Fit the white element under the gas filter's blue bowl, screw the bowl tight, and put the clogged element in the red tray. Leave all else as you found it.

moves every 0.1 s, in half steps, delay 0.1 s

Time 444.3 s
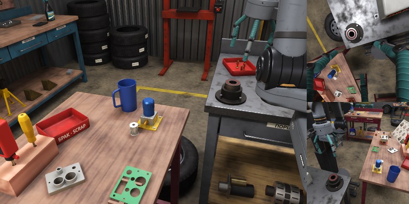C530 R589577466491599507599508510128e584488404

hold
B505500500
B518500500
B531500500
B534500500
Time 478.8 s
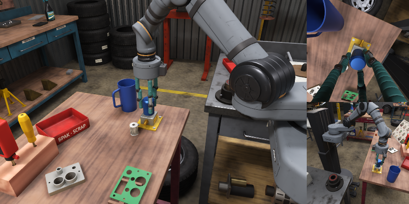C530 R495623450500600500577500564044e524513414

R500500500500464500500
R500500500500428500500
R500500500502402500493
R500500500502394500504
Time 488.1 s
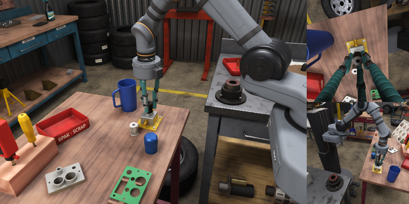C530 R495623450500600500598500520031e529508426

hold
hold
hold
hold
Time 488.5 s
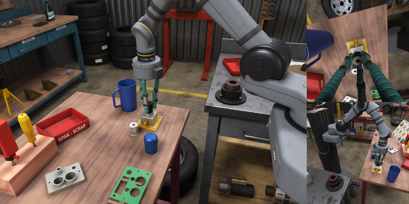C530 R495623450500600500598500520030e529508426

hold
R498490500
R498478500
R500458500
R498438500
R494420498502500504490
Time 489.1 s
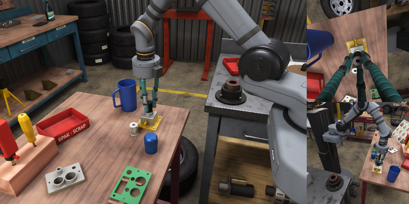C530 R495620450501600499598499520030e531505425

R484426497502498506500
R468462493502496508500
R446508494504494512500
R422518493509492518500
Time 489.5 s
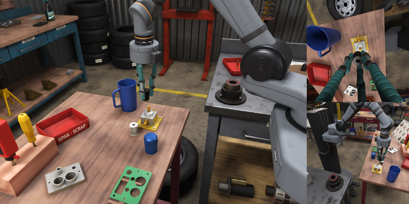C530 R489608450495600502597504522030e532502421

R410508489509490522500
R411498485509490522500
R416496489509490522500
R422496491509490522500
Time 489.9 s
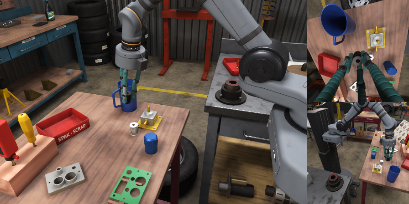C530 R470610447480598507594517530030e527505418

R426498490507490520500
R430506490507492518500
R428514490509492518500
R418516491509492520500
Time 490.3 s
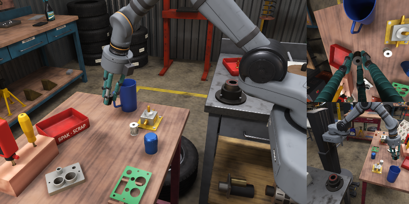C530 R456610445468594510589526537030e523507416

R406514489507492520500e458534487
R402516487507492518500
R401518485506494514500
R404524487504496510500
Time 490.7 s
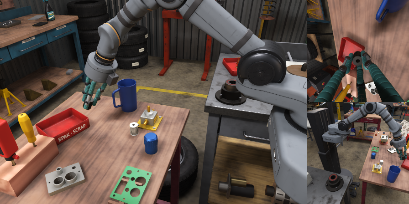C530 R433614442454588513582536545030e511518413

R408526489504496508500
R418528489502498506500
R432526490
R452518496
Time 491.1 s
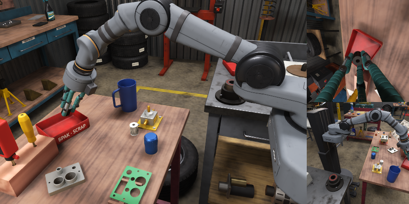C530 R414619440450586513579539547030e501536410

R472510499
R490504500
R498502500
hold
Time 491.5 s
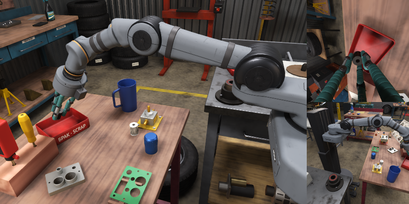C530 R408621439450585514579539547030e498541409

hold
R498510500
R498522500502502500500
R494538502504502500500
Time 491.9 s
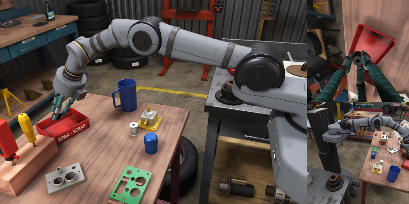C530 R408623439450586514579539547030e498543409

R492548504506502500500
R492546504
R494534502504500500500
R498524502
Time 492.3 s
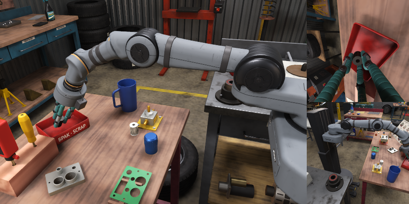C530 R407632440450585517580537547030e496552408

R500516500
R500508500
hold
hold
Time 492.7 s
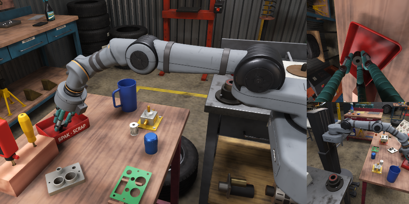C530 R407635440450585518580537548030e496554407

R500502500500500498524
hold
R500502500500500500500
hold
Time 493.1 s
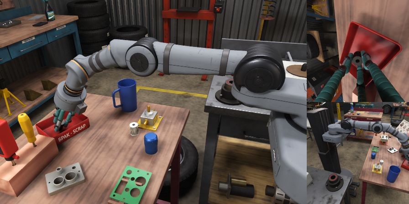C530 R407635440451585518580536548038e496555407

hold
hold
R500498500
R502488498
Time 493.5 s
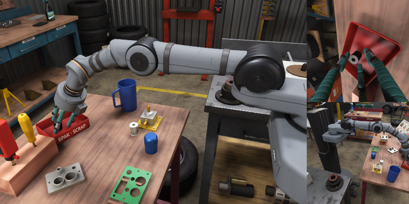C530 R407635440451585518580536548055e496555407

R504476498
R506454498
R512434498500500500506
R522424495498502500500
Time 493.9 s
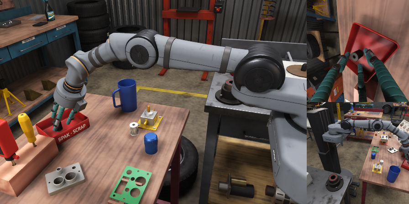C530 R407628439451585518580536548055e497543407

R534428495496506498500
R554446494494508496500
R574466494494512494500
R592482493492518492500
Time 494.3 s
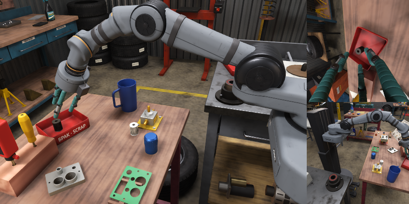C530 R415615438452586518582537544061e502529407

R602492493488520490500
R606498492486522486500
R606502492485524480500
R604504493483524477500
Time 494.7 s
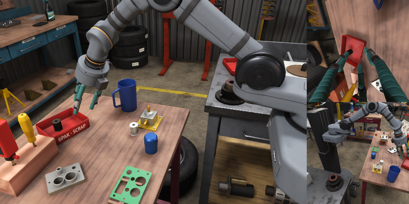C530 R439612437461591517590534526061e514510406

R598506491483524475500
R592506493483524473500
R586508493481522473500
R580510495483522473500
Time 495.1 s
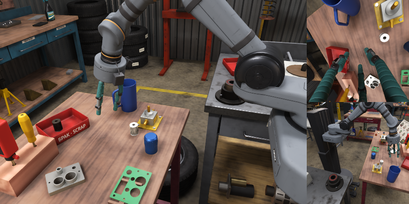C530 R460612435481598511598519506061e519506408

R578516493483520475500
R570528494487516480500
R558538496491512484500
R540534497
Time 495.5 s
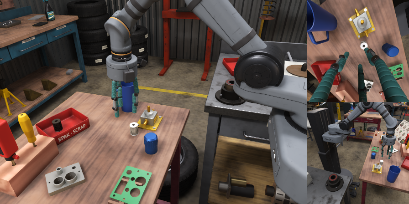C530 R475616434496600502600505492061e520506411

R520524497498502496500
R508512500
R502504500
hold
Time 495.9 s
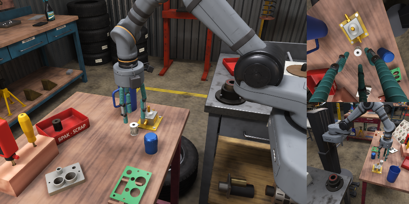C530 R481621433500600500599500489061e519508413

hold
hold
R500510500500500500488
R500520500
R500536502
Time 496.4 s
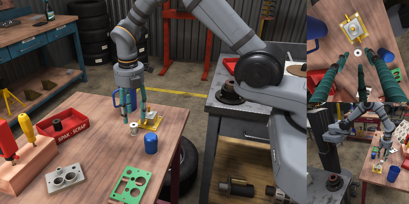C530 R481623433500600500599500489058e518509413

R500548502
R500554500
R500550500
R500538500
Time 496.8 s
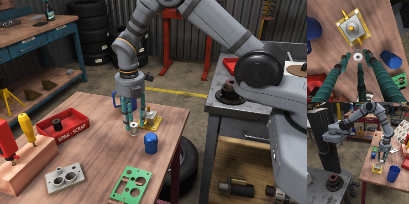C530 R481633433500600500599500489049e514515416

R500524502
R500512500
R500502500
hold
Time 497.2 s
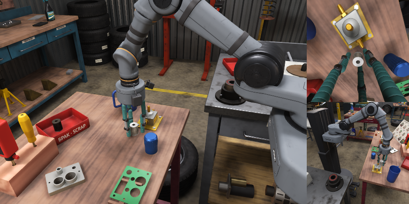C530 R481638434500600500599500489049e513518416

R500500500500500500475
R500500500
hold
hold
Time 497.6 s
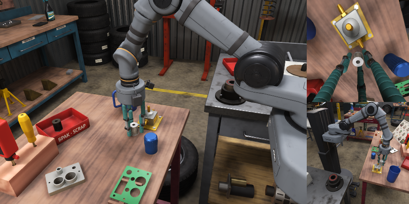C530 R481638434500600500599500489034e513518416

hold
hold
hold
R500500500500500500493
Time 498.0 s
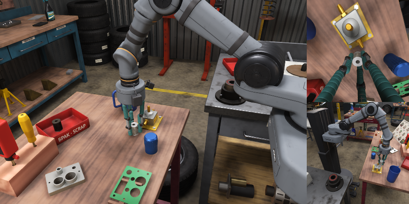C530 R481638433500600500599500489030e513518416

R500500500500500500504
hold
hold
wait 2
R500490500
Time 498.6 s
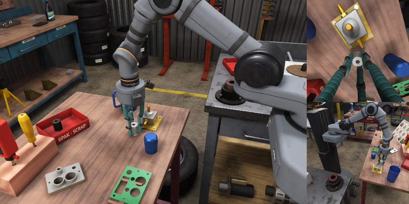C530 R481638433500600500599500489030e513518416

R500476500
R500454500
R502436502e521462483
R508420508500496500500
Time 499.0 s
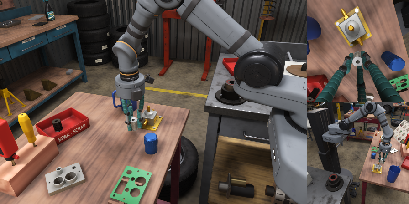C530 R481630434500600500599500489030e515514415

R517416515500490498500
R527428529500484498500
R533450541498480500500
R540472551498476500500
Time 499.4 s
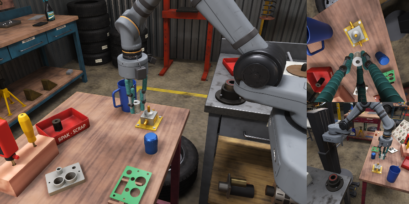C530 R486613439499600500600501500030e526503415

R544488555500472498500
R538504547500476498500
R527516533500484500500
R515522518502490500500
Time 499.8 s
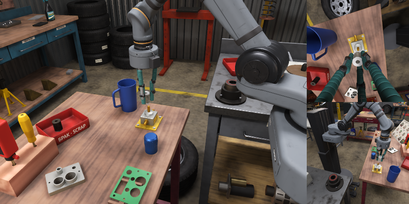C530 R494613449500600499598500518030e531503421

R506522508
hold
R500504500
hold
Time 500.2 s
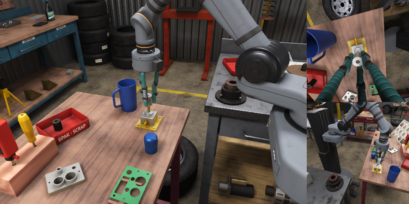C530 R495616450500600500598500520030e530504422

hold
R500504500
R500510500
R500516500
R500518500
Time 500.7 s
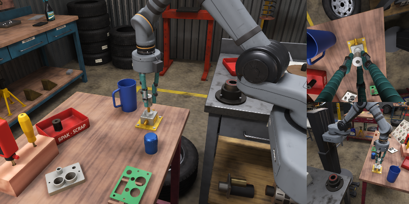C530 R495617450500600500598500520030e530505423

R498520500
R500524500
R500530500
R500532500
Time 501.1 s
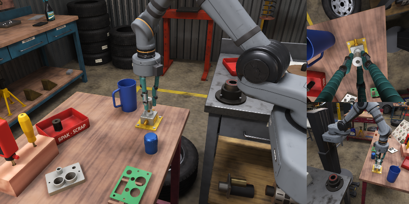C530 R495621450500600500598500520030e528507424

R500530500
R500526500
R500518500
hold
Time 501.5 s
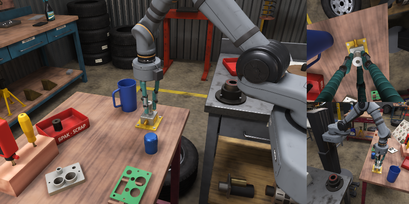C530 R495624450500600500598500519030e527508425

hold
R500512500500498500510
R500504500500498500515
hold
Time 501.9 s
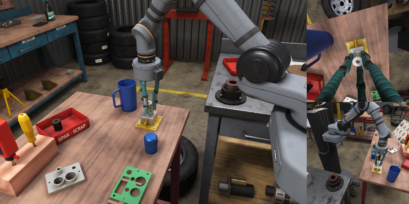C530 R495625450500600500598500520034e527508425

R500496500500500500500
hold
R500498500500500500513
R498490500
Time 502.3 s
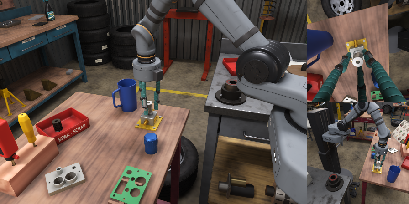C530 R495625450500600500598500520046e527508425

R500476500
R500456500
R502444498500500500515
R502444490500498500500
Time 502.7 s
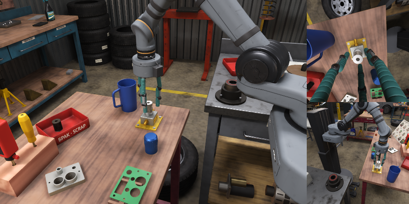C530 R495617450500600500598500520059e531504422

R501456478500492500500
R501476456498486498500
R504494436498480498500
R503504418500474500500
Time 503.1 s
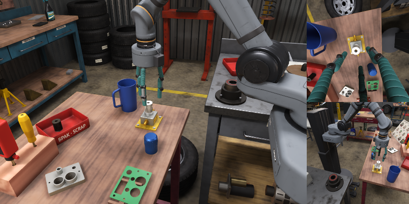C530 R495609443500600500596500528073e533499416

R505508406500472500500
R507516402500474500500
R507524406500480500500
R505528418498486498500
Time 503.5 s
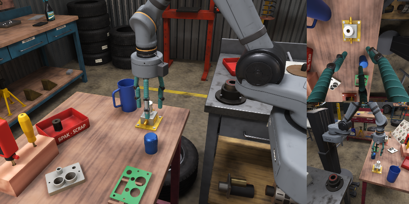C530 R497612423499600501589500546073e533495404

R504526434498492498500
R503520456
R503514474
R502506488
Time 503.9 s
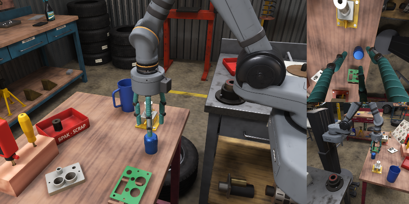C530 R497617410500600500586500551073e529495399

hold
R500500500
hold
R500502500500500500487
R500510500
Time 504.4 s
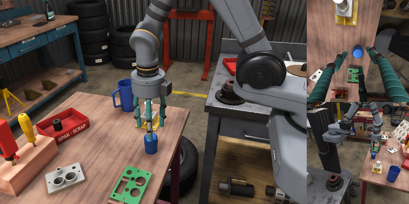C530 R497618409500600500586500551073e529495399

R500520500
R500536502
R500550502
R500556502
